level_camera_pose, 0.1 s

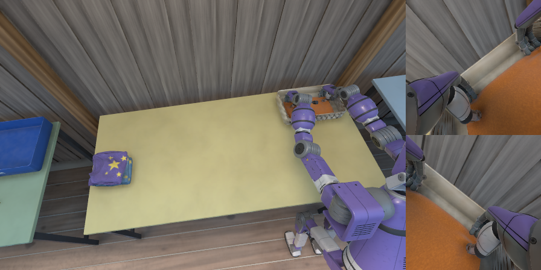R 702 1137 886, -1 100 7, -20 -7 98, 21, tips 15 30 123, 21 65 125, 4 67 125, -12 62 121. L 499 1137 854, 0 100 9, 3 9 -100, 27, tips 15 -26 125, 21 -68 125, 4 -67 125, -13 -67 122. Base. Camera 1943, -5 87 49, 100 6 0
R675784472499600507480493598021t500500500i500500500m500500500r500500500 L625784464500600509503509400027t500500500i500500500m500500500r500500500 B500500500

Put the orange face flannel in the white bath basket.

R676785471499600507480493598000t503526490i499484495m500490497 L625785463500600508503508400017t500495500i500504500m500504500r500506500
